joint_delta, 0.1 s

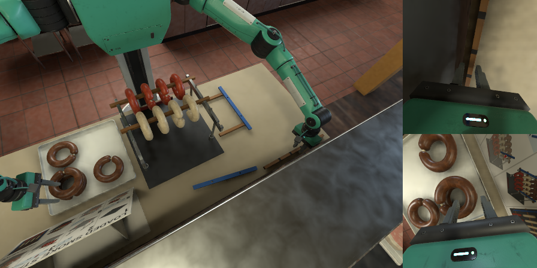R joints 95 73 -122 90 -65 58 110, 531 -480 94, 1 35 -94, 97 -24 -8, 50. L joints 70 38 -82 34 86 -62 -93, 778 524 42, 20 0 -98, -98 -2 -20, 26. Torso joints 682. Base. Camera 885 -121 864, -39 27 -88, 45 89 7

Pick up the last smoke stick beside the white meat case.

R500500500499501500500500 L500500499503498501504500 B500500500
